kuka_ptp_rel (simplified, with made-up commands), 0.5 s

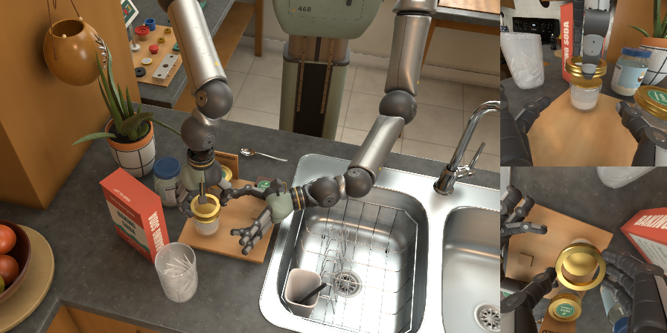R joints 109 20 -132 65 -66 29 -152, 671 -251 114, 1 -3 -100, 29 -96 3, 67, tips 0 -47 145, 23 33 147, 0 38 147, -23 31 146. L joints 37 1 -31 57 -48 5 103, 653 -181 62, 28 -95 -16, -96 -28 1, 93, tips 0 56 145, 23 -102 129, 0 -55 147, -23 -101 130. Torso joints 805. Base. Camera 1390 -51 1062, -67 -8 -74, -13 99 0

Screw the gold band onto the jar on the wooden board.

R: PTP_REL {A1 -0.04, A2 -0.05, A3 0.02, A4 0.07, A5 0.11, A6 -0.14, A7 0.01}
R: GRIP(52.4)
L: PTP_REL {A1 0.02, A2 0.14, A3 0.04, A4 -0.05, A5 -0.11, A6 0.15, A7 -0.02}
L: GRIP(92.7)
